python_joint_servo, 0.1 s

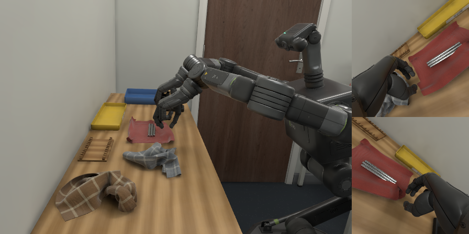R joints 125 47 -94 99 -110 73 -124, 641 -213 873, 5 0 -100, 100 -1 5, 19, tips 15 30 124, 23 64 125, 6 65 125, -10 40 66, -21 39 59. L joints 127 17 -97 87 71 -75 73, 646 9 873, 5 -1 -100, -100 1 -5, 20, tips 15 -30 123, 23 -65 125, 6 -65 124, -10 -40 66, -21 -39 59. Torso joints 100. Base. Camera 710 984 1231, -9 -94 -32, -100 8 6
right.servo_j([2.176, 0.823, -1.633, 1.722, -1.912, 1.274, -2.169])
right.gripper.move(0.019)
right.move_thumb(0.015, 0.030, 0.124)
right.move_index(0.023, 0.064, 0.125)
right.move_middle(0.006, 0.065, 0.125)
right.move_ring(-0.010, 0.040, 0.066)
right.move_little(-0.021, 0.039, 0.059)
left.servo_j([2.219, 0.301, -1.699, 1.513, 1.232, -1.314, 1.277])
left.gripper.move(0.020)
left.move_thumb(0.015, -0.030, 0.123)
left.move_index(0.023, -0.065, 0.125)
left.move_middle(0.006, -0.065, 0.124)
left.move_ring(-0.010, -0.040, 0.066)
left.move_little(-0.021, -0.039, 0.059)
torso.move(0.100)
base.move(0.000, 0.000, 0.000)

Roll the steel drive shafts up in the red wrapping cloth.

right.servo_j([2.138, 0.796, -1.636, 1.679, -1.910, 1.222, -2.222])
right.gripper.move(0.014)
right.move_thumb(0.015, 0.036, 0.122)
right.move_index(0.023, 0.060, 0.124)
right.move_middle(0.006, 0.061, 0.124)
right.move_ring(-0.010, 0.040, 0.064)
right.move_little(-0.021, 0.039, 0.058)
left.servo_j([2.195, 0.291, -1.707, 1.518, 1.215, -1.329, 1.350])
left.gripper.move(0.015)
left.move_thumb(0.015, -0.036, 0.122)
left.move_index(0.023, -0.061, 0.124)
left.move_middle(0.006, -0.062, 0.123)
left.move_ring(-0.010, -0.040, 0.064)
left.move_little(-0.021, -0.039, 0.058)
